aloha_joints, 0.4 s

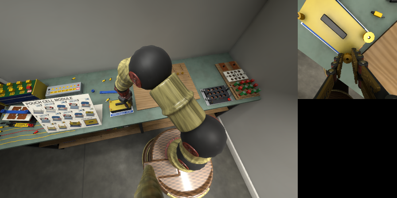R joints -38 14 40 97 1 29 167, 424 315 96, 0 1 -100, 78 -63 -1, 21. Torso joints 272. Camera 39 190 942, 45 -5 -89, -9 -100 0
[-0.669, 0.248, 0.696, 1.688, 0.014, 0.504, 2.907, 0.16, 0.272]

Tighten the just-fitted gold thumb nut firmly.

[-0.669, 0.248, 0.696, 1.687, 0.013, 0.506, 2.907, 0.28, 0.272]
